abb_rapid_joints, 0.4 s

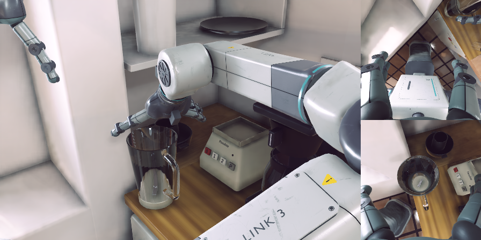R joints -20 124 35 108 -63 45 -85, 578 -215 234, 55 33 -77, 51 -86 0, 126, tips 0 -101 126, 12 102 129, -12 102 129. L joints 142 17 -96 73 -49 109 -29, 415 3 411, 0 0 -100, 0 -100 0, 126, tips 0 75 145, 12 -74 147, -12 -74 147. Torso joints 265. Camera -118 -376 611, 88 14 -46, 14 -99 -3
T_ROB_R: MoveAbsJ [-20.2,123.8,34.8,108.1,-63.5,44.8,-85.4], vmax, fine, tool0;
T_ROB_R: g_MoveTo 126.1;
T_ROB_R: Set_thumb [0.0,-101.2,125.8];
T_ROB_R: Set_index [11.5,102.1,128.7];
T_ROB_R: Set_middle [-11.5,102.1,128.7];
T_ROB_L: MoveAbsJ [142.1,16.9,-96.2,73.4,-49.0,108.9,-28.9], vmax, fine, tool0;
T_ROB_L: g_MoveTo 126.1;
T_ROB_L: Set_thumb [0.0,75.1,145.4];
T_ROB_L: Set_index [11.5,-74.0,146.6];
T_ROB_L: Set_middle [-11.5,-74.1,146.5];
Set_torso [265.1];

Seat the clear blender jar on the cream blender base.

T_ROB_R: MoveAbsJ [-21.3,124.8,34.8,108.2,-63.4,44.0,-84.9], vmax, fine, tool0;
T_ROB_R: Set_thumb [0.0,-101.7,125.4];
T_ROB_R: Set_index [11.5,102.4,128.5];
T_ROB_R: Set_middle [-11.5,102.4,128.5];
